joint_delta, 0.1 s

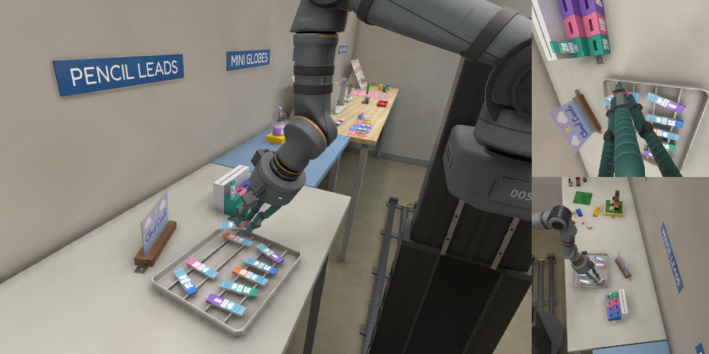R joints 21 83 60 124 12 -39 50, 90 -476 883, -14 -48 -86, -58 75 -32, 23. Torso joints 881. Base. Camera 639 -190 1293, -83 -36 -43, -43 90 5

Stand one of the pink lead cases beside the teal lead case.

R513523496517489449325496
